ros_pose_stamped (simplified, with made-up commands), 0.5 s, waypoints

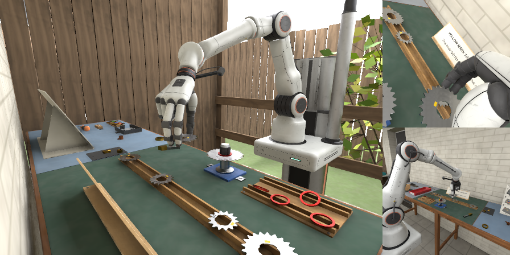R 676 -33 127, 2 0 -100, 87 50 2, 94, tips 21 8 177, 34 123 178, 9 124 178, -14 60 80, -31 59 72. Base. Camera 1059 499 302, -60 -77 -22, -78 62 -2
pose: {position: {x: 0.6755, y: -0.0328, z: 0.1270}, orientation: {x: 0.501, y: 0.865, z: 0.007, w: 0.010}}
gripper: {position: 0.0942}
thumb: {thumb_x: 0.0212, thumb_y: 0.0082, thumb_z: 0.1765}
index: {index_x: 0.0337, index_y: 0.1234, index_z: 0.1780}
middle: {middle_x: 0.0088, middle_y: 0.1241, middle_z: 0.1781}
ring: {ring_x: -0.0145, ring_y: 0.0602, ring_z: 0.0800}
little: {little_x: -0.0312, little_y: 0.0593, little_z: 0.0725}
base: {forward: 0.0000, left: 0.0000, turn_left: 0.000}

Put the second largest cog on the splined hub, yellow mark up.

pose: {position: {x: 0.6159, y: 0.0203, z: 0.1269}, orientation: {x: 0.224, y: 0.974, z: 0.011, w: 0.000}}
gripper: {position: 0.0804}
thumb: {thumb_x: 0.0213, thumb_y: 0.0172, thumb_z: 0.1767}
index: {index_x: 0.0328, index_y: 0.1192, index_z: 0.1781}
middle: {middle_x: 0.0088, middle_y: 0.1182, middle_z: 0.1773}
ring: {ring_x: -0.0148, ring_y: 0.0606, ring_z: 0.0799}
little: {little_x: -0.0302, little_y: 0.0585, little_z: 0.0729}
base: {forward: 0.0006, left: 0.0005, turn_left: 0.001}
